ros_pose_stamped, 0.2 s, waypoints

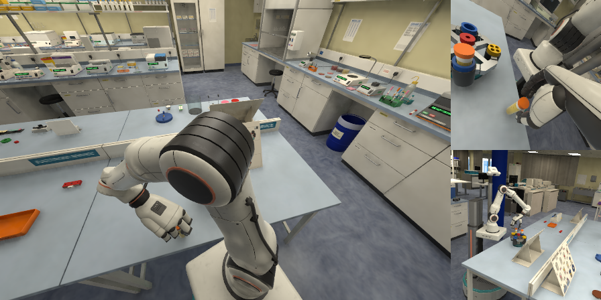R 319 164 120, -1 -1 -100, -79 -61 1, 50, tips 21 31 177, 33 102 178, 9 102 178, -14 57 94, -30 55 84. Base. Camera 12 116 759, 63 -37 -68, -50 -86 0
pose: {position: {x: 0.3190, y: 0.1645, z: 0.1201}, orientation: {x: 0.898, y: -0.441, z: -0.001, w: 0.004}}
gripper: {position: 0.0497}
thumb: {thumb_x: 0.0207, thumb_y: 0.0309, thumb_z: 0.1768}
index: {index_x: 0.0335, index_y: 0.1020, index_z: 0.1781}
middle: {middle_x: 0.0087, middle_y: 0.1018, middle_z: 0.1777}
ring: {ring_x: -0.0141, ring_y: 0.0572, ring_z: 0.0936}
little: {little_x: -0.0302, little_y: 0.0555, little_z: 0.0844}
base: {forward: 0.0000, left: 0.0000, turn_left: 0.000}

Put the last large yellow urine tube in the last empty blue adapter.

pose: {position: {x: 0.3191, y: 0.1646, z: 0.1209}, orientation: {x: 0.900, y: -0.437, z: -0.001, w: -0.001}}
gripper: {position: 0.0496}
thumb: {thumb_x: 0.0212, thumb_y: 0.0328, thumb_z: 0.1768}
index: {index_x: 0.0334, index_y: 0.1016, index_z: 0.1780}
middle: {middle_x: 0.0087, middle_y: 0.1008, middle_z: 0.1776}
ring: {ring_x: -0.0143, ring_y: 0.0572, ring_z: 0.0929}
little: {little_x: -0.0305, little_y: 0.0554, little_z: 0.0847}
base: {forward: 0.0002, left: 0.0007, turn_left: 0.000}
